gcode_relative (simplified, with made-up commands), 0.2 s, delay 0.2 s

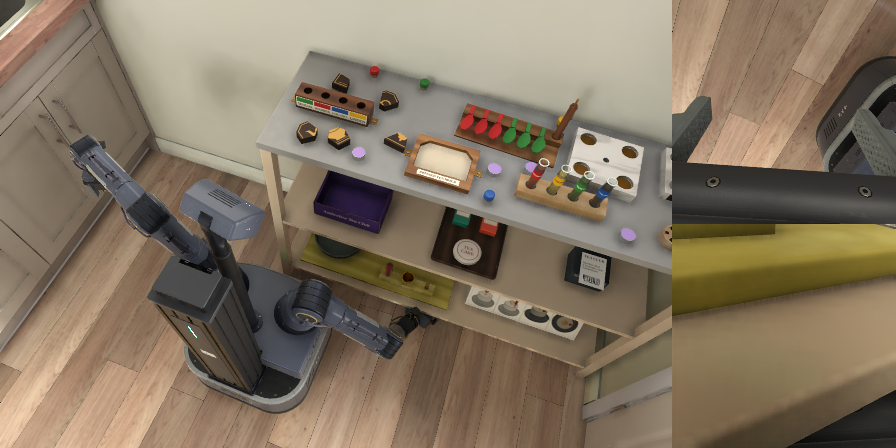R 435 -592 39, 87 -46 -17, -44 -89 15, 110. L 131 539 673, 0 0 -100, 39 -92 0, 110. Base. Camera -474 -479 2045, 48 18 -86, 37 -93 1

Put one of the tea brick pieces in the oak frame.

T1 G91 G1 X-17.5 Y-17.0 Z-1.3 A1.4 B-0.1 C-6.4 S110.0
